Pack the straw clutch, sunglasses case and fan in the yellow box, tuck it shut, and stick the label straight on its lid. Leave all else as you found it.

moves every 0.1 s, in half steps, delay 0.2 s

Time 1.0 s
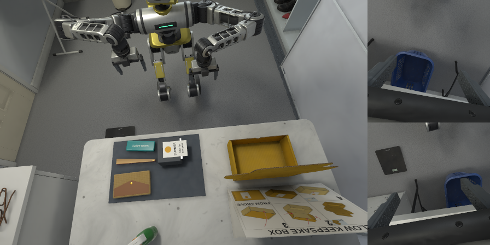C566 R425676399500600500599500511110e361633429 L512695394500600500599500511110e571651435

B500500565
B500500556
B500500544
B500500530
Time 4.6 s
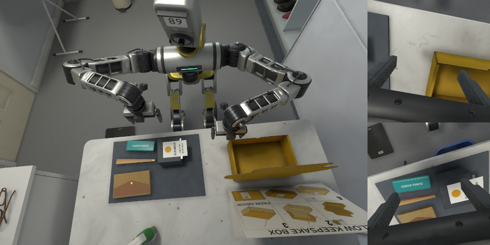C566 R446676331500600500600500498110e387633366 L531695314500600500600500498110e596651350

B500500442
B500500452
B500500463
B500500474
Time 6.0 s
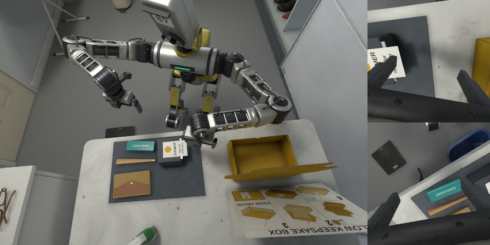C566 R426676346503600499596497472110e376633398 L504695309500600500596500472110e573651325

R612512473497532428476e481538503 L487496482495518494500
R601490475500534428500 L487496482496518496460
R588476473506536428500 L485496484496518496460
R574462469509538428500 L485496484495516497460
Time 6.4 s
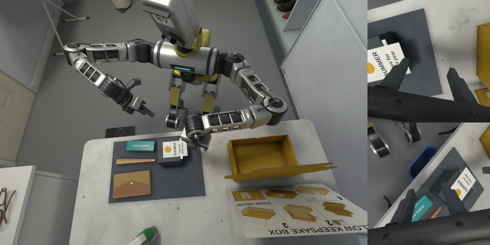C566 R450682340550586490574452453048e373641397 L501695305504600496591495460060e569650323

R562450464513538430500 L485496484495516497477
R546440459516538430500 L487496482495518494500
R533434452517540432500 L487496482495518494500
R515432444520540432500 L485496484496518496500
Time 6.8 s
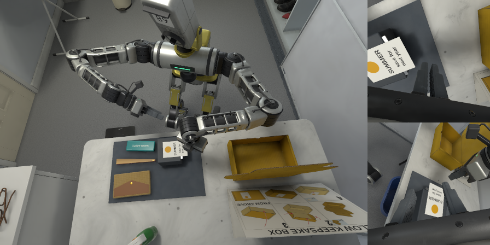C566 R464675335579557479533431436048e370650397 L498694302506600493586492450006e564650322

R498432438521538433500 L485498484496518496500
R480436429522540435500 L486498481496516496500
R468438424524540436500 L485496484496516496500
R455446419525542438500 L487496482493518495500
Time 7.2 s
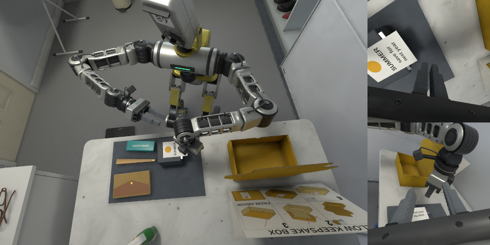C566 R468659321589515457472442424048e369657397 L495693298509599488577486438006e560649321

R441456416526542439500 L485496484493518495500
R429466414528544441500 L485496484496518496500
R419478412529544442500 L484496482496518496500
R412494413530544444500e510512478 L485496484496516496500
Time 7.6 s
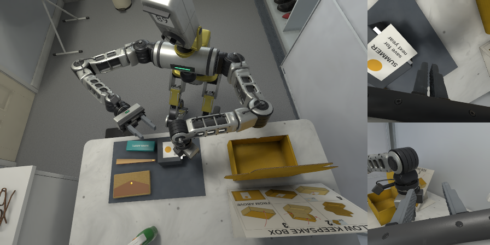C566 R459649306575491434434474429048e369662395 L492692294510598484569481430006e556648321

R406506415532546445500e508512479 L485496484495516494500
R403524421534548448500e510504478 L484496482493518495500
R402536426536548450500e513490475 L484496482495518497500
R406552436538548453500e514486474 L487496482496518496500
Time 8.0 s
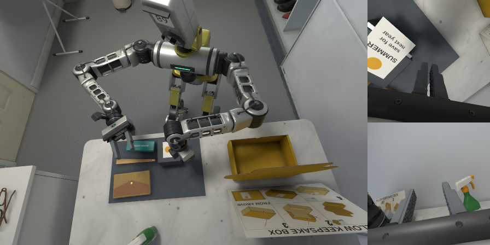C566 R438647285538484409413526459048e371665391 L488691290512597479557476422006e551647320

R408564448542548454500e516488473 L487496482496518496500
R416576460545546455500 L485496484496518496500
R427584472548546458500 L485496484495518494500
R441592485551544461500 L484496482495516494500
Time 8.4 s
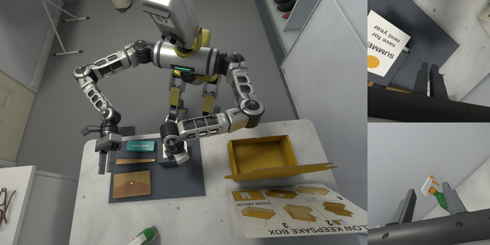C566 R417659272501507400422563503048e374663385 L485690286512596474545472416006e548647320

R455596500552542462500 L484496482495516497500
R472598517556540464500 L484496482495518497500
R488594529559538464500 L485496484496518496500
R509586543562532464500 L485496484496518496500e483492502
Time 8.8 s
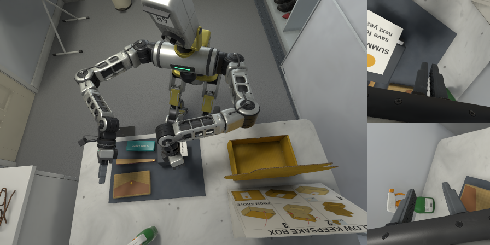C566 R405680270478546414452571551048e378661378 L482689282511594469533467412006e544647320

R522578555564528464500 L485496484495518494500
R540562566569524466500 L484496482493518495500
R554548575569520466500 L483496483495516497500
R567528582569514466500e540494464 L485496484496516496500
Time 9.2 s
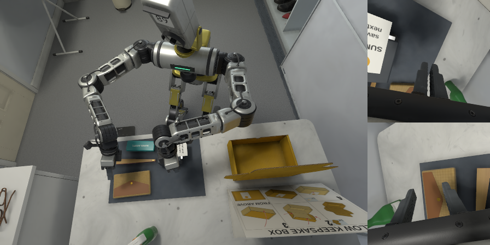C566 R408697280479584451484547587048e384661371 L479689279511593464520463409006e541645321

R570512582566508469500e540494467 L487496485496516496500
R546500552541504480500 L491498490497510497500
R517500519516502491500
hold
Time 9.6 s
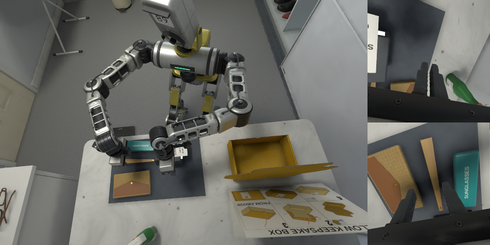C566 R421702296499600497498503600048e393660363 L476688275509591460508460409006e538645321

hold
R493538498
R487574498
R487582498
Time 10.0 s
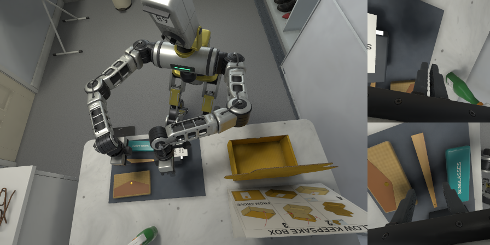C566 R422703297501600500499500600048e394660362 L475688275509591460507459409006e538645321

R493568498
R496554498
R499544499
R500524500
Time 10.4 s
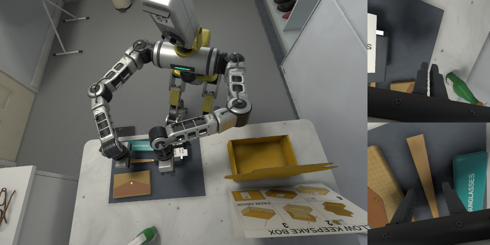C566 R420718297501600500499500600048e392668363 L475688275509591460507459409006e538645321

R500508500
hold
R500500500500500500466
hold
hold
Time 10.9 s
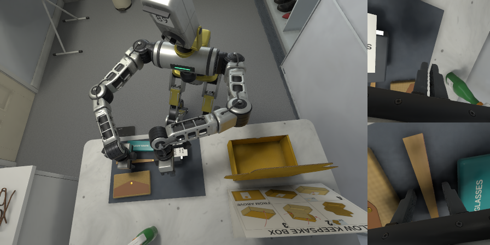C566 R420724297501600500499500600048e392671363 L475688275509591460507459409006e538645321

hold
hold
hold
R500464500e500474497
R500430497499500501500
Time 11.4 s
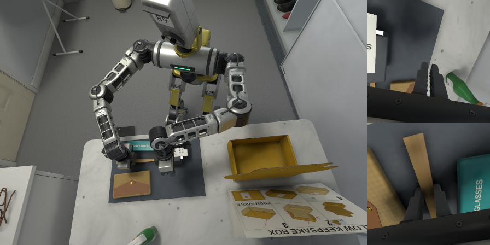C566 R420724297501600500499500600019e392671363 L475688275509591460507459409006e538645321

R498422483493498501500
R499442466489498499500
R498468438480496499500
R498488413473494500500
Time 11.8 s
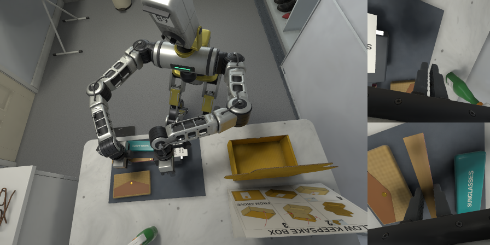C566 R420711294500600497498503600019e393665363 L475688275509591460507459409006e538645321

R496498402467492499500
R495502398466492498500
R495502395463494498500
R497504401466494498500
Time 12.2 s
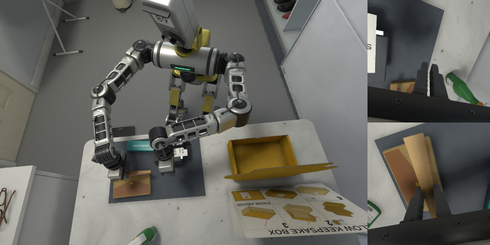C566 R419708276502597478494522597019e399664359 L475688275509591460507459409006e538645321

R498502438479496500500
hold
hold
R499500501499500501500
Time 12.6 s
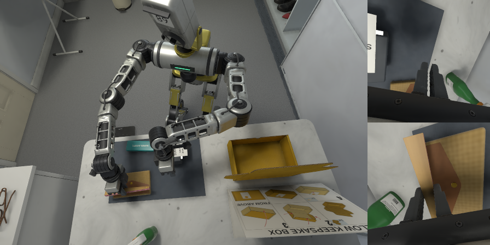C566 R419709260504592460491540591019e410666353 L475688275509591460507459409006e538645321

R500500500
hold
R500504500
R501522499
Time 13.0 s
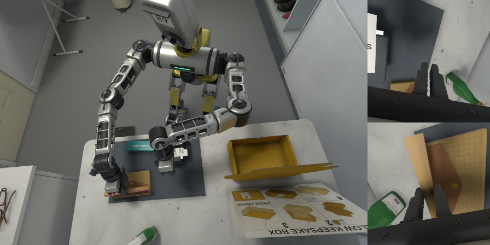C566 R419708260504591459491541591019e409666354 L475688275509591460507459409006e538645321

R501540499
R500542500
R499532501
R499516499
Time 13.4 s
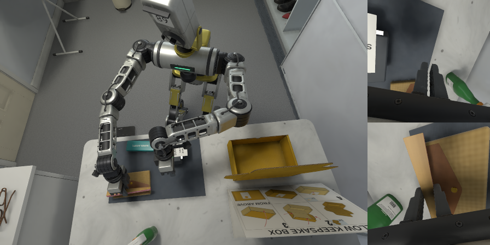C566 R419714260504591460491540591019e409668354 L475688275509591460507460409006e538645321

R500504500500500500513
R500500500e499492501
hold
hold
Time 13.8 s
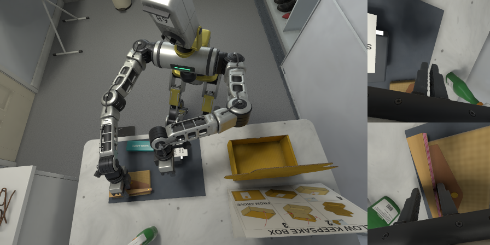C566 R419717260504591459491541591032e409670354 L475688275509591460507459409006e538645321

hold
hold
R498474515
R498448531503502500540
R501444552507502499540
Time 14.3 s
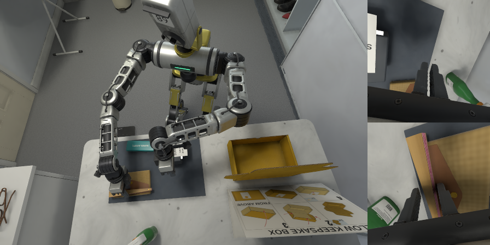C566 R419717260504591459491541591032e409669354 L475688275509591460507459409006e538645321

R510464569513504499534
R513482584518506500500
R518490596524508500500e457486533
R518494602524508500500e460486530
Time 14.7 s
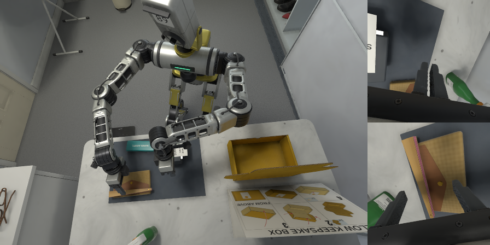C566 R419708270503593464492536593083e398665359 L475688275509591460507460409006e538645321

R519496603524508500500e464492529
R519496603526508499500e470492527
R519498603527510500500
R518496602527510500500
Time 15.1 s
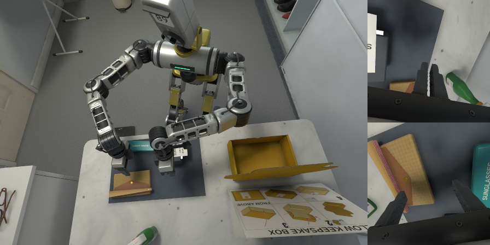C566 R423706291501598479498521598083e389663366 L475688275509591460507459409006e538645321

R517494595524508500500
R511496560516504500500
R504500523
R503500503504500499500
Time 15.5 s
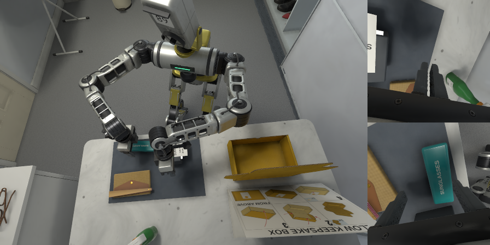C566 R426705313500600497505503600083e384662371 L475688275509591460507459409006e538645321

hold
hold
R501534501
R504568502
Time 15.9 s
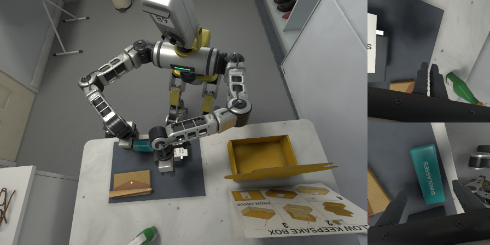C566 R427705315500600500505500600083e384662372 L475688275509591460507459409006e538645321

R504574502e496528504
R501558501
R501546501
R501540501
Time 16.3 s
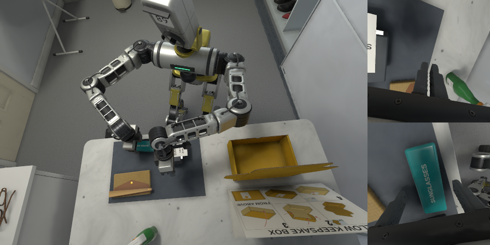C566 R428715316500600501505499600083e383667372 L475688275509591460507460409006e538645321

R500522500
hold
R500500500
R500500500500500500466
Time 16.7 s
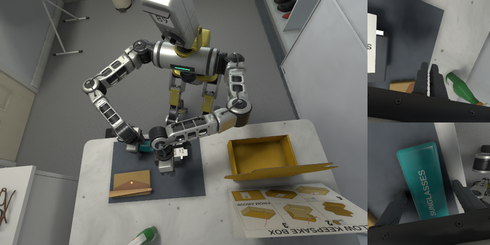C566 R428724316500600500505500600083e383671372 L475688275509591460507459409006e538645321

hold
hold
hold
hold
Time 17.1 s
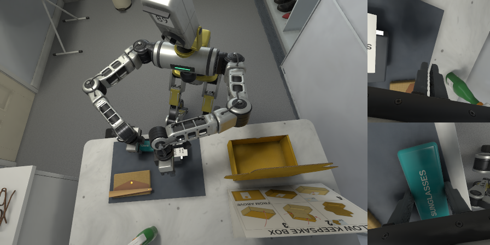C566 R428724316500600500505500600055e383671372 L475688275509591460507459409006e538645321

hold
R500466500
R500434497
R499426487497498500500
R496442474497496500500
R489464451496496501500
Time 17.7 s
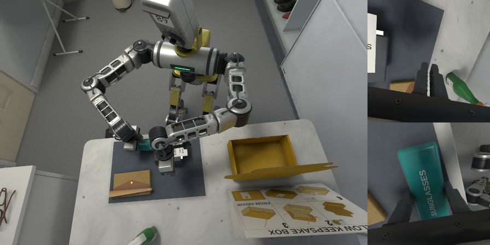C566 R428715315500600500505500600055e383668372 L475688275509591460507459409006e538645321

R484482431493494501500e530482471
R484496418492492499500
R483500411490490501500
R483502408490490501500
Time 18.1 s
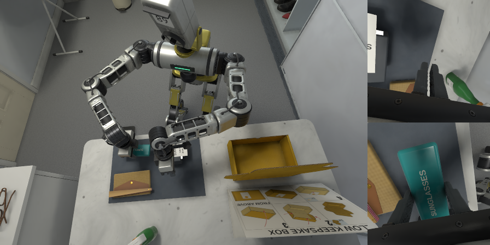C566 R426708306500600497502503600055e387663368 L475688275509591460507459409006e538645321

R481502410489490499500
R483504411489490499500
R484504415490492501500
R489502446493494501500
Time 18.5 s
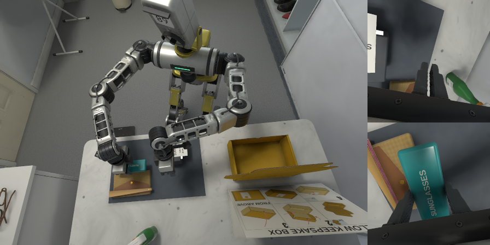C566 R422708285502599490493510599055e398663359 L475688275509591460507459409006e538645321

R496500480
hold
hold
R500522500
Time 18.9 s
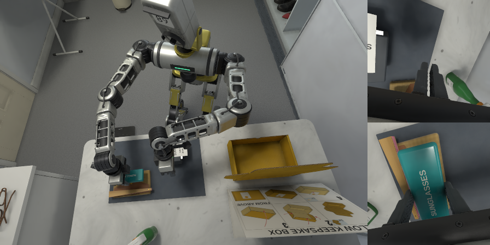C566 R420708275502599486490514599055e409663354 L475688275509591460507459409006e538645321

R500540500
R499544499
R500532500
R500518500
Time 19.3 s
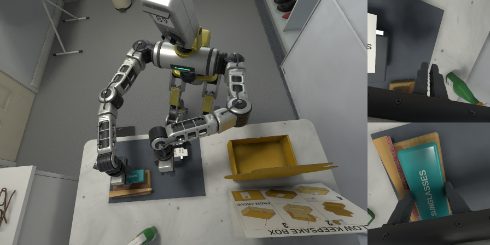C566 R420714275502599486490514599055e408665354 L475688275509591460507459409006e538646321

R500506500500500500513
hold
hold
hold
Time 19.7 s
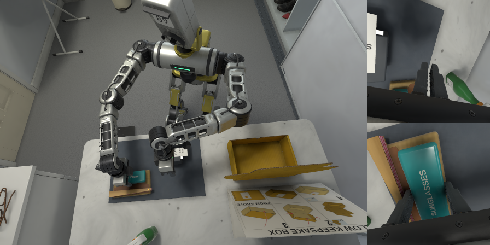C566 R420717275502599486490514599068e408668354 L475688275509591460507459409006e538646321

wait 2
R498466504e494476505 L476516497
R491434505499500501460 L452530494
R469436498491500502460 L442538495500502500500
R446460487484500500460 L444538494
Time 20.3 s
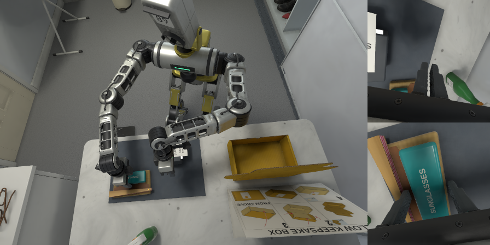C566 R420717275502599487490514599068e408666354 L475688275509591460508459409006e536646321

R419480475479500500470 L442538492
R403490466474500501500 L442538492
R397496463471500504500 L444538494
R403496466473500503500 L448534495
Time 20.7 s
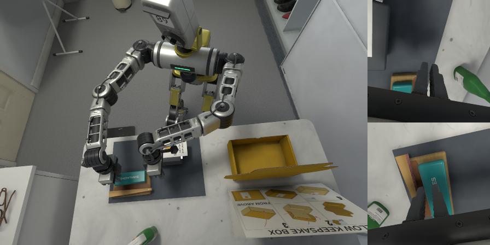C566 R409705273501597476490524597007e402662357 L461697274509591461507460409006e523651323

R439498479483500502500 L468520497
R479500492
L501500499
L500500500
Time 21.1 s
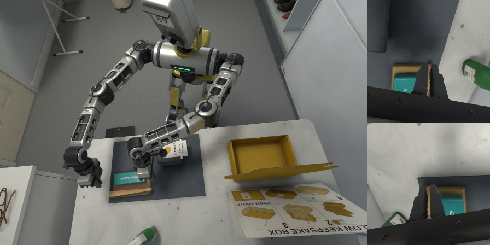C566 R390704266500592460489540591007e398664360 L451704273509591460507460409006e510657327

R501506501 L497506500
R504536502 L496538501
R508570503 L493570501e496532498
R511580503 L490578501e487536501
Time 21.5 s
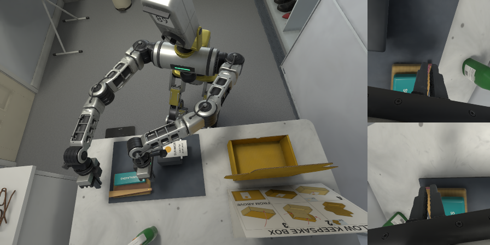C566 R390704266499591459489540591007e397664360 L451704272509591460507460409006e510657327

R511566503 L487566501e485530508
R515546502 L484546500
R518528503 L483528499
R521512503 L480512499
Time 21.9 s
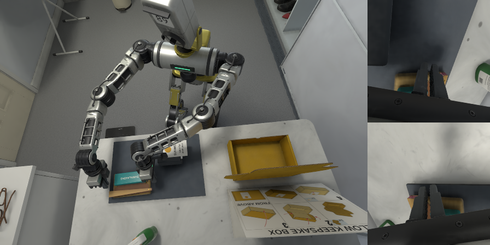C566 R392717267499591459489540591007e395671361 L449718273509591460507460409006e508664327

R520504501 L480502499
R514500501e499494501 L486500499
Re499490501
hold
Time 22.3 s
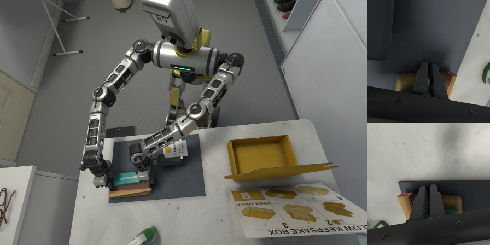C566 R396723267499591459489540591007e395673362 L446723272509591460507460409006e502667331

hold
R513480499 L491480502
R515456502 L494456502
R524430508 L504430507
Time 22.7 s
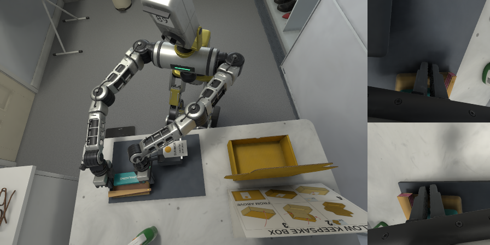C566 R396723267498591459490541591007e394672362 L445723272510591460507460409006e501667332

R530420513499500499500 L511420512500506503500
R535412515500502497500 L513412512
R537410518500504497500 L516412515500506503500
R542414524500504497500 L522416518500508503500e546446486
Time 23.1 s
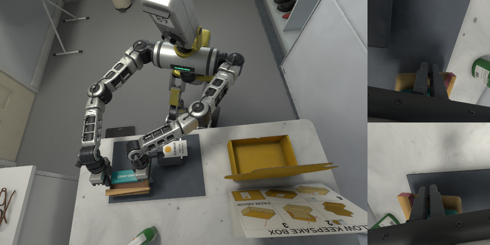C566 R397711269497591459490540591007e392667363 L447711273509591460506460409006e506660329

R549424528500506497500 L529424520500510503500e553450485
R560440538500508497500 L540440524500512503500e566458481
R571456547500510497500 L548456527500516503500e581468479
R583472557500514497500 L560474532501518501500e593476481
